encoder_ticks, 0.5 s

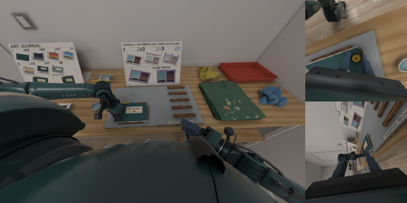R joints 29 59 -72 134 -4 -6 128, 326 -20 156, 39 91 -18, 12 -24 -96, 55. L joints 39 80 -66 126 -113 74 -141, 307 331 37, 0 0 -100, 16 99 0, 31. Torso joints 392. Base. Head 22 50. Camera 101 29 536, 60 24 -77, 38 -93 0
2379,2725,1226,3569,2000,1975,3500,55,2494,2957,1293,3486,762,2889,444,31,392,0,0,2048,2299,2616

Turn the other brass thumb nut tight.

2380,2724,1226,3569,2000,1975,3500,55,2514,2978,1341,3512,817,2933,759,40,392,0,0,2048,2298,2616
